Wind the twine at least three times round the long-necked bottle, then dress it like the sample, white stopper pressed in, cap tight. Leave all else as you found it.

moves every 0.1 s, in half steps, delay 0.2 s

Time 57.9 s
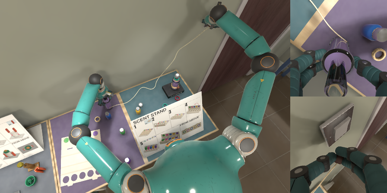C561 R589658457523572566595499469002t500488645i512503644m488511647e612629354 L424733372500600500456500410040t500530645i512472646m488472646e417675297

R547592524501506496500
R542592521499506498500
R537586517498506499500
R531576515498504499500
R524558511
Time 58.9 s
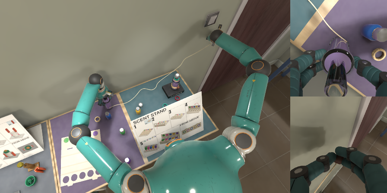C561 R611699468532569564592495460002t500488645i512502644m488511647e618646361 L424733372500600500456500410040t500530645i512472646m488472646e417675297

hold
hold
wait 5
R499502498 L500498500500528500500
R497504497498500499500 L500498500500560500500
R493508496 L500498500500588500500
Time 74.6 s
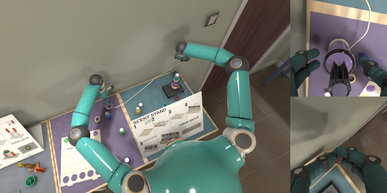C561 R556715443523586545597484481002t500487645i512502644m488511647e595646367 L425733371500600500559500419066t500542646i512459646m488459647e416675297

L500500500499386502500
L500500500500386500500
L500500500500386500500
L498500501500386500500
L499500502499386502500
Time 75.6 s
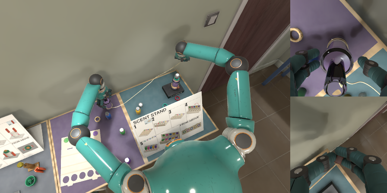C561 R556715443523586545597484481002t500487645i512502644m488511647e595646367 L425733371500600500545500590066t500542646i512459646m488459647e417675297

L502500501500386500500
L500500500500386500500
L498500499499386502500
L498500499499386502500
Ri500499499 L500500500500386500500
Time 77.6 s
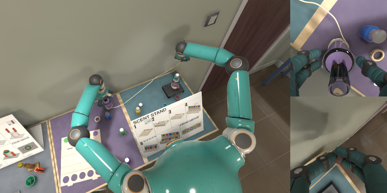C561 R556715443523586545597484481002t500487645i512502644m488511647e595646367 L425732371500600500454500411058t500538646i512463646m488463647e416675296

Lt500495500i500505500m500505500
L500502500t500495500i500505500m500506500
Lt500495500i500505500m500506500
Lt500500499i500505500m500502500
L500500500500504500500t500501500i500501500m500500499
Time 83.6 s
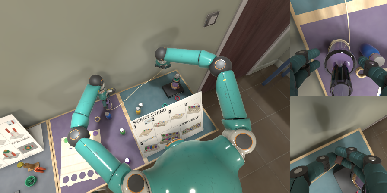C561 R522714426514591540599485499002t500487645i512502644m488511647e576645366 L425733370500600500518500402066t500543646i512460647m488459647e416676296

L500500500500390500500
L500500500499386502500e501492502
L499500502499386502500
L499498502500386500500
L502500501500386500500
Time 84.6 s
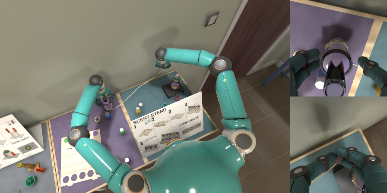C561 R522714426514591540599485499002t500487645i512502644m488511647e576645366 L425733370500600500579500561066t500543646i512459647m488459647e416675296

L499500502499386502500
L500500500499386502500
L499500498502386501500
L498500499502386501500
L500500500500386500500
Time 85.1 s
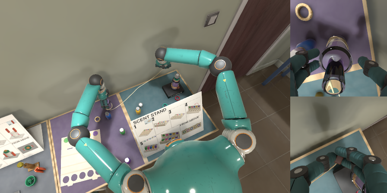C561 R522714426514591540599485499002t500487645i512502644m488511647e576645366 L425733371500600500483500599066t500543646i512459647m488459647e416675296

L500500500500386500500
L500500500499384502500
L500500500499384502500
L500500500500386500500
L501500498500386500500
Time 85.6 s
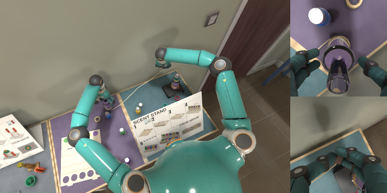C561 R522714426514591540599485499002t500487645i512502644m488511647e576645366 L425733370500600500405499531066t500543646i512459647m488459647e416676296

L501500498500386500500e500494500
L500500500500386500500
L500498500500398500500
L500502500500416500500
L500500500500446500500
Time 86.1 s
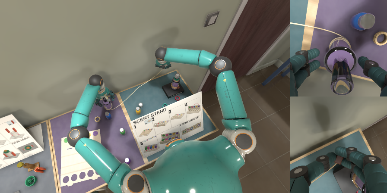C561 R522714426514591540599485499002t500487645i512502644m488511647e576645366 L425732370500600500427500431066t500543646i512459647m488459647e416675296

L500500500500478500500
hold
hold
L499498498t500495500i500505500m500505500
L499498496
L500498494t500495500i500505500m500505500
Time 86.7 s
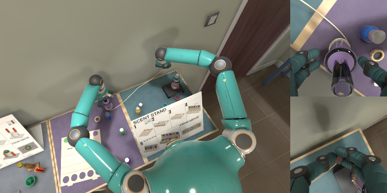C561 R522714426514591540599485499002t500487645i512502644m488511647e576645366 L425733370500600500453500412066t500543646i512460647m488460647e416675296

L499500496t500495500i500505500m500505500
L499502498t500495500i500505500m500505500
Lt500495500i500505500m500505500
Lt500495500i500505500m500505500
Lt500495500i500505500m500506500
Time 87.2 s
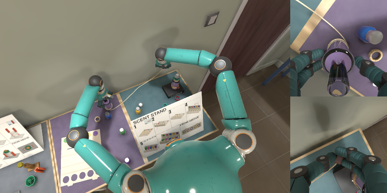C561 R522714426514591540599485499002t500487645i512502644m488511647e576645366 L425732369500600500453500412051t500535646i512467647m488467647e415675295

Lt500499500i500505500m500506500
R498500499 L500500500500504500500t500499500i500501500m500501500
R496500499500498500500 L500500500500528500500t500492498i500505499m500505498
R491502495 L500500500500558500500t500485496i500509498m500510497
R486504492 L500500500500586500500t500481495i500512497m500513497
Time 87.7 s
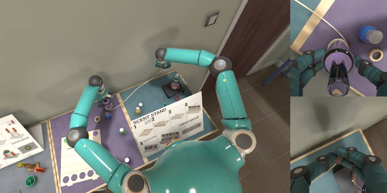C561 R521714426514591540599485499002t500487645i512502644m488511647e576645366 L425733369500600500449500414045t500533646i512471647m488471647e415675295

R482506490500498500500 L500500500500604500500t500484496i500512497m500514497
R480506490 L498500499500612500500t500484495i500514496m500515496
R478508489500498500500 L498500499500614500500
R476508489501498498500 L498500499500616500500t500485496
R476508489501498498500 L500500500500616500500
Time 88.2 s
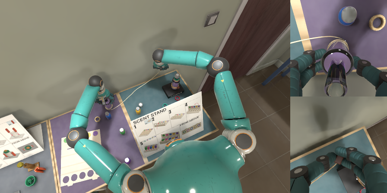C561 R517715424513591540599485501002t500487645i512502644m488511647e574645365 L425733369500600501401500485041t500529645i512472646m488471647e415675295

R476506489498496499500 L500498500500614500500
R476506489 L500498500500614500500
R476508489500498500500e479500494 L499500502500614500500
R477508487500498500500 L502498501500614500500
R476506489500498500500 L502498501500616500500
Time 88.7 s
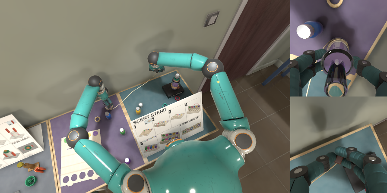C561 R510717421513591540599484504002t500487645i512502644m488511647e568647365 L425733369501600500441500581040t500529645i512472646m488471647e415676295

R476510489500496500500 L502500501500616500500
R476508489 L500498500500614500500
R476508489499498498500 L500498500500614500500
R477508487499498498500 L502498501501614498500
R477506487500498500500 L502498501501614498500
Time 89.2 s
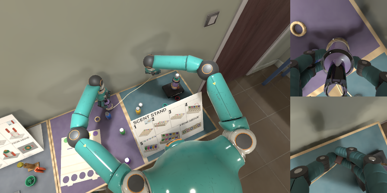C561 R504719418512591541599484506002t500487645i512502644m488511647e563648364 L425733369500600499544500590040t500529645i512472646m488471647e415676295

R476506489500498500500 L500498500501616498500
R476508489500496500500 L501498498501616498500
R477508487 L501500498500614500500
R478506489500498500500 L500500500500614500500
R476508489 L500498500501614498500
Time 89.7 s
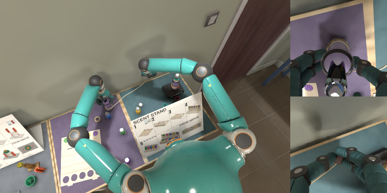C561 R497721414512591540598483509002t500487645i512502644m488511647e557651362 L425733369500600499600500503040t500529645i512472646m488471646e415676295

R476508489498496499500 L500498500501614498500
R478506489 L500500500501616498500
R482504490500498500500 L501500498500612500500
R486506492 L501500498498594499500
R491504495e487498494 L500498500498574499500
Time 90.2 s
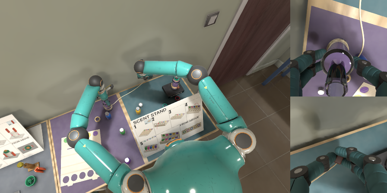C561 R491723412511591540598483511002t500487645i512502644m488511647e552653360 L425733369500600500559500419040t500529645i512472646m488471646e415676295

R494502498 L500498500499542498500
L501500498500514500500
hold
hold
hold
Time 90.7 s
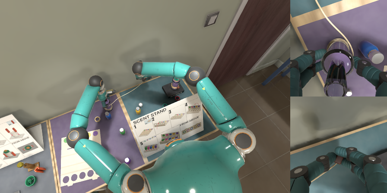C561 R489724411511591540598483511002t500487645i512502644m488511647e549654359 L425733369500600500507500400040t500529645i512472646m488471646e415676295

Lt500484495i500513497m500514497
hold
R500498500 L499494502
R502496501 L499484502
R502492501 L500468500
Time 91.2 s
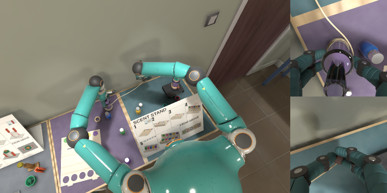C561 R489724411511591540598483511002t500487645i512502644m488511647e549654359 L425733369499600500507500400040t500529645i512472646m488471647e415676295

R502490499 L501454498
R502488499 L500442500
R502486501 L500438500
R500486500501498498500 L502436499
R500488500 L502440494
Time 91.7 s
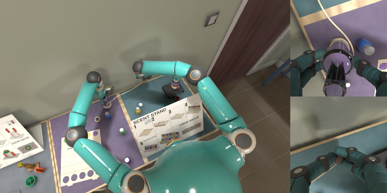C561 R489721411511591540598483511002t500487645i512502644m488511647e550652359 L425722369499600500507500400040t500529645i512472646m488471647e415672295

R497490497499496502500 L501446488500498500500e498468491
R492492491499494504500 L503456476498494499500
R486494485499492504500 L503466461500492500500
R478498481501488504500 L503480447500488500500
R471498477501486504500 L504488437500484500500
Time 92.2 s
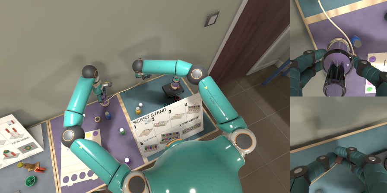C561 R488718409509591540598484515002t500487645i512502644m488511647e551650359 L425708365499600500510500400040t500528645i512472646m488471647e415664293

R469502472500484506500 L506494431501484498500
R465504469500482508500 L507498427498484499500
R464504466498482506500 L508498425498484499500
R461504463498482506500e490496493 L505500426498484499500
R459506463500484506500e490498493 L505500428500484500500
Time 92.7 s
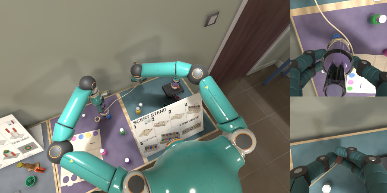C561 R479719402497591541595489530002t500487645i512502644m488511647e551650359 L427706347499600500524500403040t500528645i512472646m488471647e407662278

R461508463500484506500e489502495 L505502433500486500500
R467516465498486506500e491504495 L506508439499486498500
R473524473498488506500 L504516453499488498500
R479538479499492504500 L503530468498492499500
R486550485499496502500 L502540480
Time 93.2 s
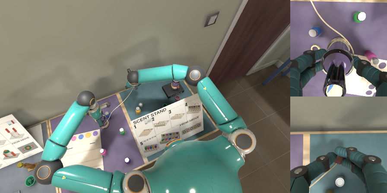C561 R469721393488591539590494542002t500487645i512502644m488511647e548650357 L428707330500600500537500407040t500528645i512472646m488471647e402660260

R492556493 L501546490
R497562497500498500500 L501550496
R499564498 L500552500
R500560500e490530499 L500552500e498510499
R500554500e490526497 L500546500
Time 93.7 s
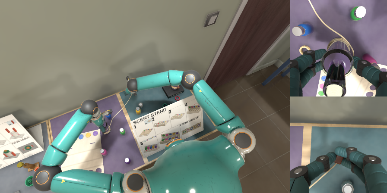C561 R466736389484591538588496547002t500487645i512502644m488511647e545657357 L429720324500600499540499408040t500528645i512472646m488471647e400662255

R499546498e492524498 L500536500
R501538498 L501530498
R500522500 L500518500502500501500
R500512500 L500510500
L501506498
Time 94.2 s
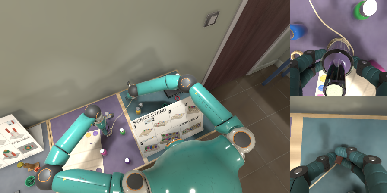C561 R465749389484591538588496547002t500487645i512502644m488511647e542665357 L429732324500600499540499408040t500528645i512472646m488471647e400666256

R500502500
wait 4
Rm500487494 L499502502t500486496i500512497
Rt500503499m500494498 Lt500494499i500505499m500506499
Rt500499500i500501500m500501500 Lt500501500i500499500m500499500
Rt500498500i500502500m500502500 Lt500501500i500498500m500498500
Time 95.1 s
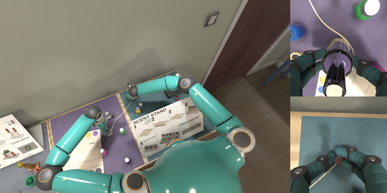C561 R465750389484591538588496547002t500487645i512502644m488511647e542666357 L429733324500600500540500408040t500529645i512472646m488471647e400666256

Rt500497500i500504501m500503500 Lt500502500i500497500m500497500
Rt500496500i500505501m500503500 Lt500503500i500496500m500496500
Rt500491500i500515501m500509500 Lt500509500i500490500m500491500
Rt500491500i500516502m500509500 Lt500511500
Rt500495500i500514501 Lt500510500
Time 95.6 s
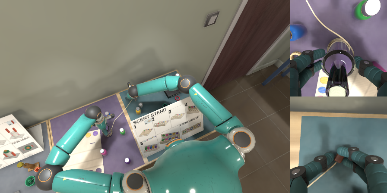C561 R465750389484591538588496547010t500483645i512506645m488515647e542666357 L429733324500600500540500408049t500533645i512468646m488467647e400667256

Rt500498500i500508501 Lt500504500
Lt500499500
hold
hold
hold
R501490496t500505500i500496500m500494499 L500488500t500495500i500505500m500505500
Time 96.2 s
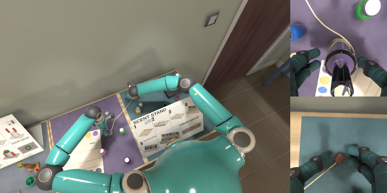C561 R465750389484591538588496547029t500476646i512522646m488523647e542666357 L429733324500600500540500408065t500542645i512461646m488460647e400667256

R504480493 L500474500
R509466490502498501500t500505500i500495500m500494500 L501456498t500495500i500505500m500505500
R517458486501494498500t500505500i500496500m500496500 L500444500t500500501i500505500m500505500
R531448488502484492500t500503499i500498499m500498499 L499434502t500498500i500502500m500502500
R547448491504472487500t500508497i500494498m500494498e544446513 L501430504501498498500t500492499i500505499m500506499
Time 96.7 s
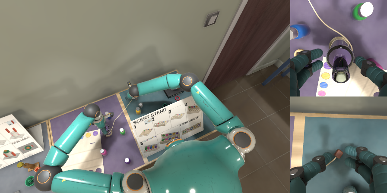C561 R467745387484591539588495548019t500481645i512518646m488517647e544663358 L429726324500600500540500408055t500537645i512465646m488465647e400665255

R564448496506458481500t500502500i500499500m500498500e562442516 L502436521509496492500t500498500i500501500m500501500
R578452498507446477500t500506498i500496499m500495499e574444518 L504448543517494486500t500493499i500506499m500507499
R587456501507440475500t500497501i500501501m500502501e581448516 L505466562526492476500t500499500i500500501m500500501
R591456504506436473500t500497501e586452511 L506480579537488467500m500499500
R593456505506436473500 L505494587544486459500m500498500
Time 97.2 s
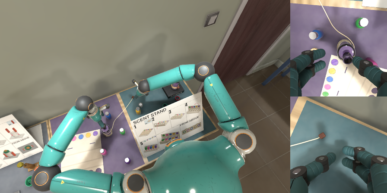C561 R481732386484591538567482572010t500487644i512514645m488513646e558648362 L429710329505600507543504410046t500533645i512469646m488470646e401660255

R593454503508436473500 L507500590547486454500
R593456503506434473500 L505504587545486455500
R591456504504434474500 L505504581541486460500t500501500e496530499
R593456505502434473500 L504506564531490467500
R593454503500434473500e594480480 L503504545521494477500
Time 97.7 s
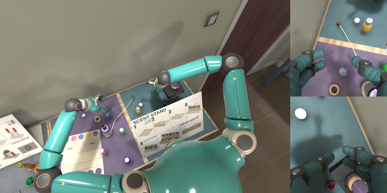C561 R509719386485593534501466594013t500484645i512515646m488515646e584638363 L432707356540578548559518421045t500531645i512469647m488469646e400666253

R591456502499432475500e590488477 L501502523512496489500
R591454504497430476500e589496474 L500500506
R593456505496430478500
R591458504496432480500 L502502499500500500500
R582460504497438482500 L500498500
